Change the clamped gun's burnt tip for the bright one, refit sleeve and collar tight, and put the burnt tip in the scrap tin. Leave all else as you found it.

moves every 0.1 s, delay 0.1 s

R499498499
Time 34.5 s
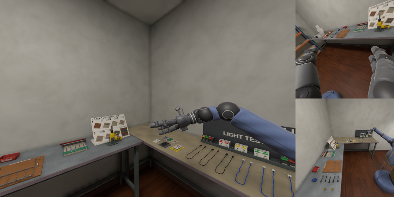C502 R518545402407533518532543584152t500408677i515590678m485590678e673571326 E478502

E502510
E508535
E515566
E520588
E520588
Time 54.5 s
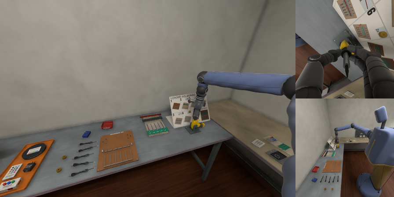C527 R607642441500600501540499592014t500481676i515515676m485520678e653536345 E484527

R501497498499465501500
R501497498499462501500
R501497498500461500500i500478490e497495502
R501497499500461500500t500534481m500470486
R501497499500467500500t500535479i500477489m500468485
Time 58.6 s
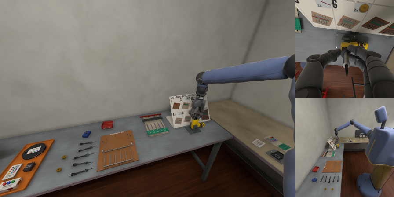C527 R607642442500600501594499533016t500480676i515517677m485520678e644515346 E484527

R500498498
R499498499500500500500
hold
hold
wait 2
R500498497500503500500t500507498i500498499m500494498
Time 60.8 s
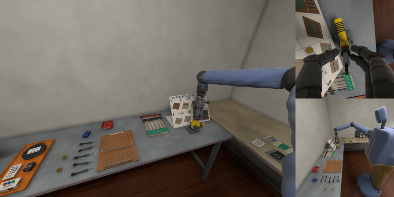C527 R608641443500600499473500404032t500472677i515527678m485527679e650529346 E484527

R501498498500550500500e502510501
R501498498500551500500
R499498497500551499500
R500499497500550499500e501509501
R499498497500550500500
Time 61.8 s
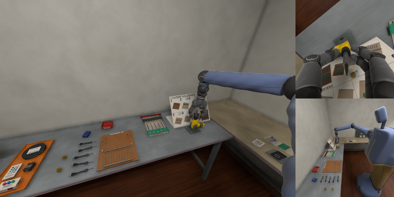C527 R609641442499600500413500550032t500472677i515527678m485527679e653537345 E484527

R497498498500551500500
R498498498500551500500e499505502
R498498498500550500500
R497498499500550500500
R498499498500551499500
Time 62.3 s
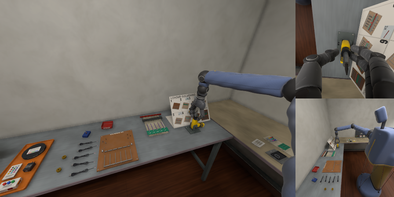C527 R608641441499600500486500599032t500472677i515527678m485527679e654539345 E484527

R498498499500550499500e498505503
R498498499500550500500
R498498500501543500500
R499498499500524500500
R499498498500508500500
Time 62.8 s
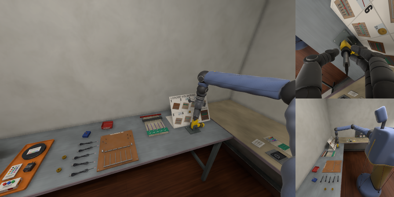C527 R607642442500600500558500582032t500472677i515527678m485527679e654542345 E484527

hold
hold
R499498499t500506500i500495500m500494500e497496502
R499498499500499500500e496495503
R499498499500498500500t500506500m500494500e497496502
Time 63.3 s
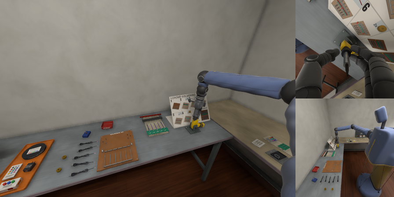C527 R607641442500600500558500582025t500477677i515524678m485523679e654540345 E484527

R499498499500497500500t500506500i500495500m500499499
R499498499500496500500t500502500
R499498499500494500500t500500499i500495500
R499498499500489500500t500506498i500498499m500494499
R500498498501482500500t500511496i500495498m500491498
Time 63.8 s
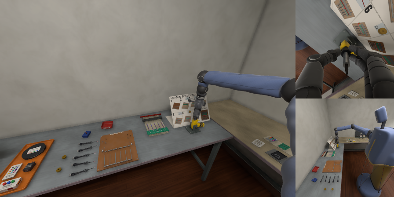C527 R607641442500600500549500587020t500479677i515520678m485522678e654539345 E484527

R500498498501469500500
R500498498500457500500i500495498e497495502
R500498499500451500500t500511496i500494497m500492497
R500497499500450500500t500512495i500493497m500490497
R501498499500450500500t500514495i500492498
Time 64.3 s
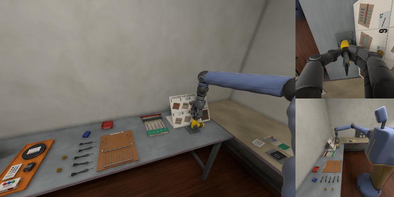C527 R608641441499600500477500597018t500480676i515519677m485521678e654538345 E484527

R501498499500450500500m500490497e496495503
R500497500500449500500t500513495
R500497500500449500500i500492497
R500498500500449500500e495496504
R500498500500450500500
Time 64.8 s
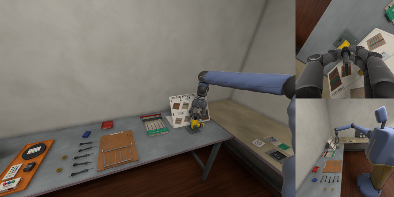C527 R608642442499600500409500541017t500480677i515519678m485521678e653535345 E484527

R499497500500450500500e494493504
R499498500500449500500
R499497501500449500500
R499497501500450500500e494492503
R498498500500449500500
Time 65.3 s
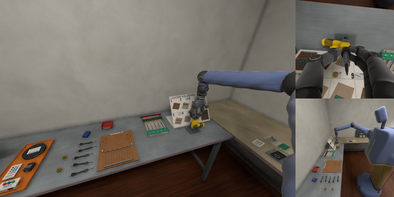C527 R608641443500600499411499454017t500480676i515520678m485521678e651531346 E484527

R498497500500449500500
R498498500500450500500e495495503
R498498499501450500500
R497497499500449500500e494492503
R497498499500450500500
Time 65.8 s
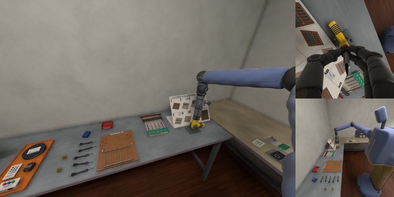C527 R608641443500600499482500402017t500480676i515520678m485521678e649526346 E484527

R497498499500449500500e493491503
R498498498500449500500
R498497498500448500500
R498498497500447500500e494491502
R498497497500447501500
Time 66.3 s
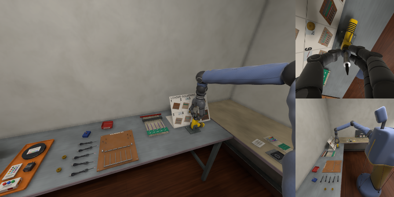C527 R607641443501600500568499427017t500481676i515520678m485521678e647521347 E484527

R498497497500447500500
R499498497500448500500e493489502
R499498497500448500500
R499497497500449500500
R500498497500459500500e499501501
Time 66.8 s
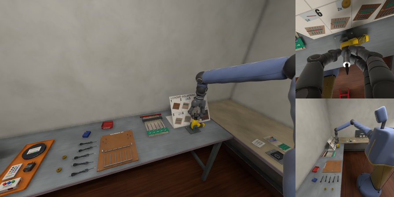C527 R607641442501600500599499512017t500481676i515520678m485521678e644514346 E484527

R500498498500478500500
R500498498
R500497498500499500500
hold
hold
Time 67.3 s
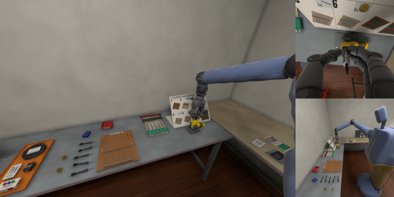C527 R607641442500600500595500532017t500481676i515520678m485521678e645515346 E484527

R499498499500503500500t500507497i500495498m500495498
R499498499500506500500t500501500i500499500m500499500e501510503
R500498499500513500500t500499500i500501500m500501500
R500498499500522500500t500498500i500503500m500502500
R499498500500535500500t500497500i500504500m500504500
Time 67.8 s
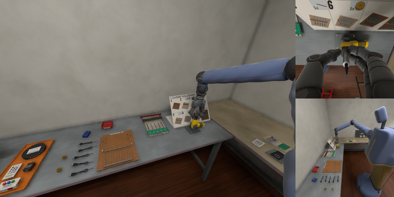C527 R607641442500600500599500514022t500478677i515522678m485522678e646517346 E484527

R499498500500546500500t500494500i500506500m500505500
R500499500500551500500i500504500m500503500e501514505
R500498500500553499500i500502500
R500498500500552499500
R500498499501551500500e501511503
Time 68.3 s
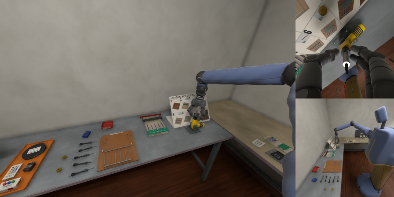C527 R607641443501600500574499433032t500472677i515527678m485526678e648524347 E484527

R501498499501551500500
R501498499500551500500
R500498499500550500500
R500499499500551500500e500509503
R500499499500550500500
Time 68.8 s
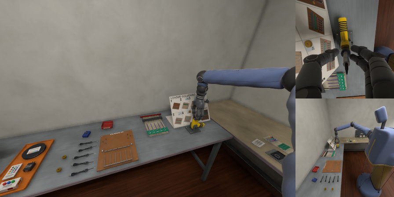C527 R608641443500600500491500400032t500472677i515527678m485526678e650528346 E484527

R501498498500550500500
R501498497500550499500
R501498497500551500500e500509503
R499498498500550500500
R499498497500550500500
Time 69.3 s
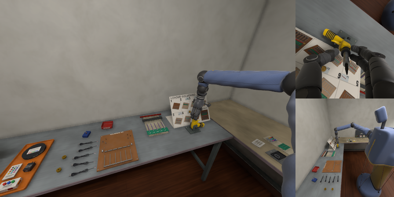C527 R608641443500600500416499446032t500472677i515527678m485526678e652533346 E484527

R499498497500550500500e500508502
R499498497500551500500
R499498497500550500500
R499499497500550500500e501508501
R499498498500551500500
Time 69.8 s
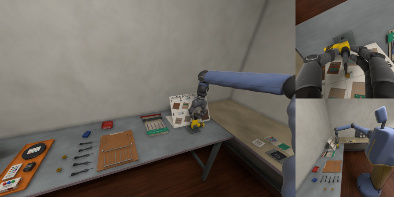C527 R608641442499600500406499533032t500472677i515527678m485526678e653536345 E484527

R498498498500551500500
R498498497500551500500e499508503
R498498498500551500500
R498498498500550500500e499505502
R498499498500550500500
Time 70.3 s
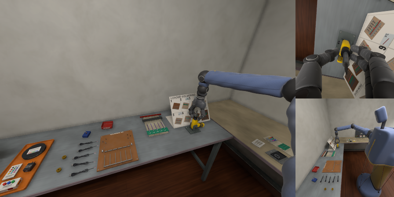C527 R608641441499600500469500595032t500472677i515527678m485526678e654539345 E484527

R497498499500550500500
R498498499500550500500e498506503
R498498499500550500500
R498498499500542500500
R499498499500524500500
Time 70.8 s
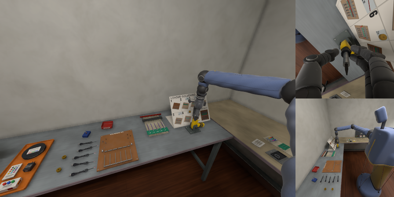C527 R607641442499600500552500585032t500472677i515527678m485526678e654541345 E484527

hold
R499498499
R499498499500500499500
hold
hold
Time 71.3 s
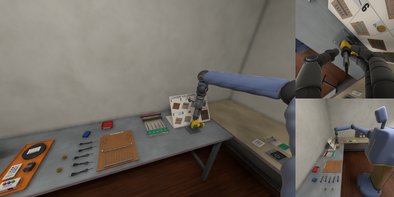C527 R607641442500600500558500581032t500472677i515527678m485526678e654542346 E484527

Rt500506499i500496500m500494499e499496501
R499498498500499500500e498494501
R499498498500498500500t500506500i500496500m500495500e498495501
R499498498500497500500t500504500i500496500m500499500e499500501
R499499498500496500500t500504500i500496500m500501500e499501501
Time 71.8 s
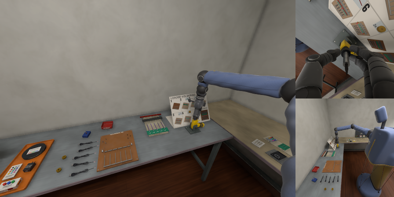C527 R607641442500600500556500583021t500478677i515522678m485522678e654540345 E484527

R499498499500494500500t500501500i500499500
R499498499500489500500t500504499i500498499m500495499
R500498499500482500500t500508497i500495498m500491498
R500498498500469500500i500495498
R500498498500457500500t500509497i500495499m500492498e499497500
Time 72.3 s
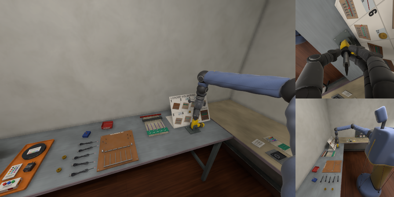C527 R607641441500600500531500595018t500480676i515520677m485521678e654539345 E484527

R501498498500450501500t500510496m500491497
R501497499500449501500t500511496i500494498m500490497
R501498499500450500500t500513495i500493497m500489496e497495502
R501498500500450500500
R500497500500450500500i500494498
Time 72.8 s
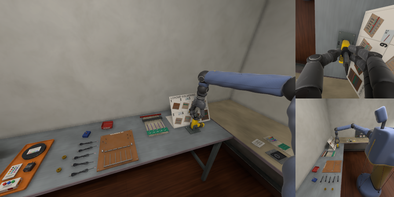C527 R608641441499600500444500583017t500480676i515519677m485521678e653536345 E484527

R500498500501449500500t500512495e496495503
R500498500501449500500
R500497500500450500500
R500498501500450500500e494494504
R499498501500450500500
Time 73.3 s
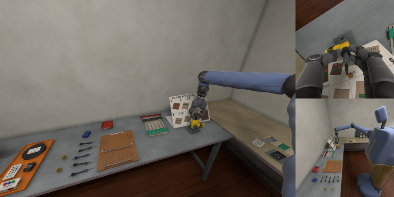C527 R608641442499600499400499506017t500480676i515519677m485521678e652533345 E484527

R498497501500450500500
R498497501500449500500e494494504
R498497500500449500500
R498497500500449500500e494492503
R497498500500450500500
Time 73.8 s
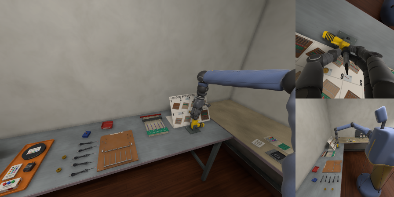C527 R608641443500600499434499425017t500480676i515519677m485521678e650529346 E484527

R497497499501450500500
R497497499501449500500e494492503
R497497499500449500500
R497497499500449500500
R497498498500448501500e494492503
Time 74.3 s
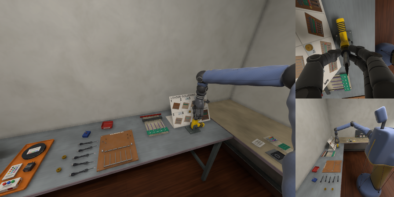C527 R608641443501600499519499402017t500480676i515519677m485521678e648524347 E484527

R497497498500448500500
R497497497500447500500
R497497497500447500500
R498497497500447500500e494491502
R499497496500447500500
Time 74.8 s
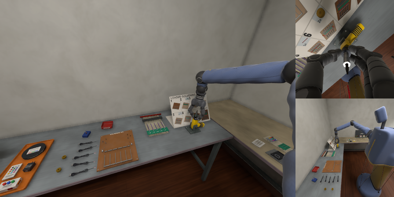C527 R607641443501600500590499457017t500480676i515519677m485521678e646519346 E484527

R499497496500448501500e493489502
R499498496500449501500e495492501
R500497497500458500500e497498502
R500498497500477500500
hold
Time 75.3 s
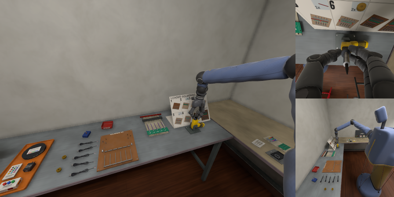C527 R607641442500600500595500532017t500480676i515519677m485521678e645515346 E484527

hold
R500498498500503500500t500510497i500495499m500491498
R500498498500506500500t500504499i500498500m500497499e501510503
R500498498500513500500t500499500i500501500m500501500
R500498499500522500500t500498500i500502500m500502500
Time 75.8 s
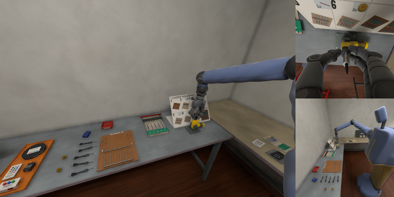C527 R607641442500600501597500524019t500479676i515520678m485522678e646517346 E484527

R500498499500536499500t500497500i500503500m500503500
R499498500500547499500t500497500i500504500m500504500
R499499500500552500500t500495500i500505500e501513504
R500499500500553500500
R500498500500552500500
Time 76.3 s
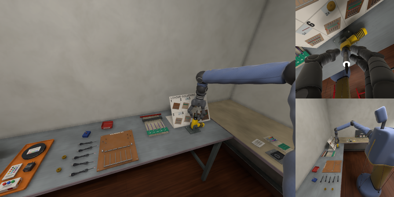C527 R607641443500600500585500447030t500473677i515526678m485526678e647522346 E484527

R500498500500551500500
R501498499500550500500e501510503
R501498499500551499500
R500498499500551499500
R500499498500550500500e501511502
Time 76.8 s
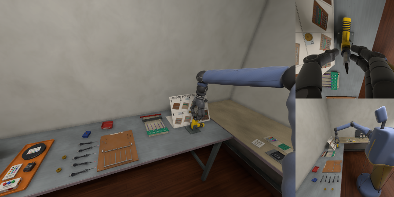C527 R608641443500600499509499400032t500472677i515527678m485526678e649528347 E484527

R501498498501550500500
R501497498500551500500
R501498498500550500500e500509503
R500499498500550500500
R499498498500550499500
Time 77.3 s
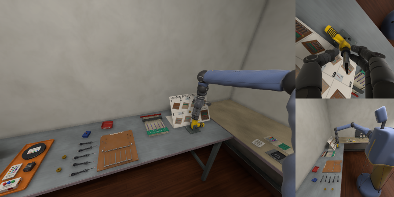C527 R608641443500600500427499432032t500472677i515527678m485526678e651531346 E484527

R500499497500550499500e500508502
R499498497500550500500
R499497497500550500500
R499498497500550500500
R499499497500550500500e501508501
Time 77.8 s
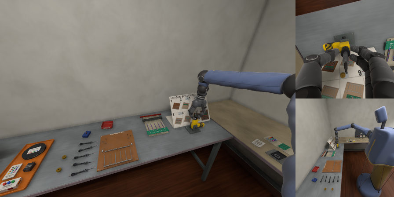C527 R608641442500600500401500515032t500472677i515527678m485526678e653536345 E484527

R499499497500550500500
R498498498500550500500e500505501
R498498498500550500500
R497497498500550500500
R498498498500551500500e499506502
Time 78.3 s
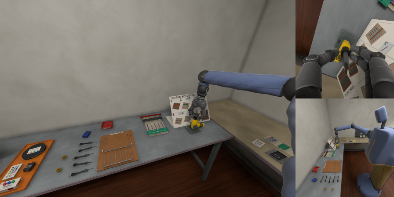C527 R608641441499600500452500587032t500472677i515527678m485526678e654538345 E484527

R498499498500550500500
R498498499500551500500
R498498499500551500500
R498498500500550499500e498505503
R498498499500543499500
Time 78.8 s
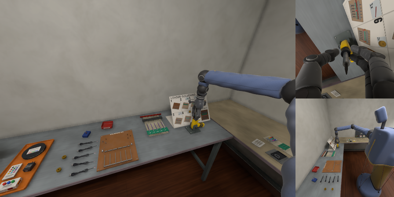C527 R607641442500600500540500592032t500472677i515527678m485526678e654541345 E484527

R498498499500524500500
hold
hold
hold
Rt500505500i500496500m500494500e498496501
R499498499501499500500
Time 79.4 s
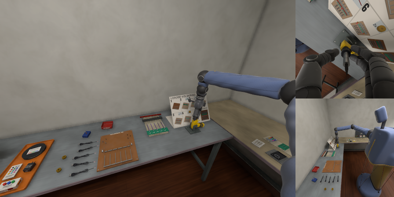C527 R607641442500600500558500581032t500472677i515526678m485526678e654541345 E484527

R499497498500498500500t500505500i500496500m500494500
R499498498500497500500t500505500i500496500m500499499
R499498499500496500500t500505500i500496500
R499498498500494500500t500501500i500496500
R500498498500489500500t500501500i500500499
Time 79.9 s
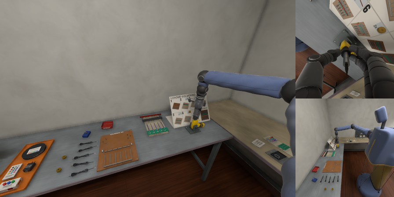C527 R607641442499600500554500584021t500479677i515521678m485523678e654540345 E484527

R500498498500482500500t500506498i500497499m500495499e498496501
R500498498500469500500t500511496i500493498m500492498
R500498498501457500500i500492498m500492498
R501498499501451500500t500511495i500492497m500492497
R501497499500450500500t500512495i500492497m500491497e496495503
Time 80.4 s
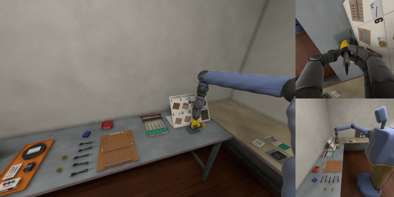C527 R607641441499600501505499600017t500481677i515519678m485521678e654538344 E484527

R501498500500449500500
R500497500500449500500
R500497500500449500500e496496503
R500497500500449500500
R500497501501449500500e495492503
